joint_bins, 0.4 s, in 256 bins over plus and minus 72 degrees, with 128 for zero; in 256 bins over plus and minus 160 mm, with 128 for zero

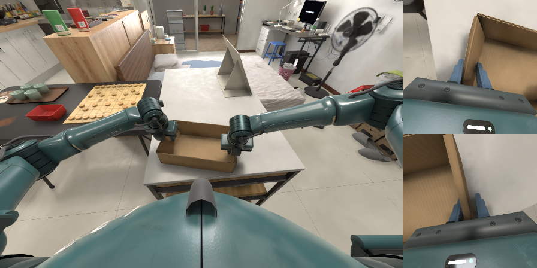R joints 92 32 -117 111 -115 71 95, 437 -138 27, 26 -12 -96, -14 -99 8, 25. L joints 59 38 -69 106 -127 86 53, 488 142 58, 30 -5 -95, -15 -99 0, 28. Torso joints 359. Base. Head 0 48. Camera 106 0 506, 67 0 -74, 0 -100 0

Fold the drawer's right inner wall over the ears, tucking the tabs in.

128 128 128 128 128 128 128 59 126 130 127 126 126 124 126 33 128 128 128 128 128 128
